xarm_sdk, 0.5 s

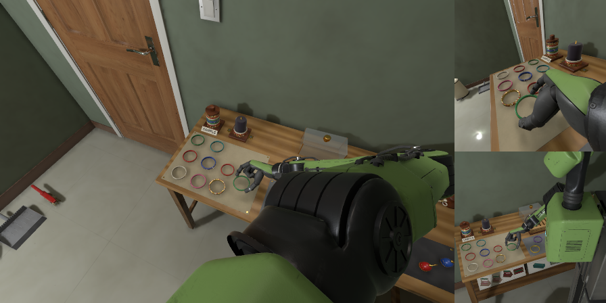R 307 -355 54, 25 64 -73, 93 -37 0, 41, tips 15 8 125, 15 84 125, 7 44 69, -10 41 62. Base. Head -46 54. Camera 101 -54 735, 41 -43 -80, -72 -69 0
arm.set_servo_cartesian([306.9, -355.2, 53.8, -179.9, -43.5, 68.4])
arm.set_gripper_position(362)
arm.move_thumb(15.0, 8.0, 124.6)
arm.move_index(15.0, 84.2, 125.3)
arm.move_middle(6.5, 43.6, 68.6)
arm.move_ring(-9.7, 40.9, 61.5)
base.move(0.0, 0.0, 0.0)
head.move(-46.3, 53.5)

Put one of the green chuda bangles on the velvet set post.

arm.set_servo_cartesian([384.1, -442.0, 91.9, -179.8, -44.2, 58.6])
arm.set_gripper_position(233)
arm.move_thumb(15.8, 12.0, 124.6)
arm.move_index(14.8, 80.8, 125.3)
arm.move_middle(6.5, 43.6, 69.3)
arm.move_ring(-9.7, 40.8, 61.0)
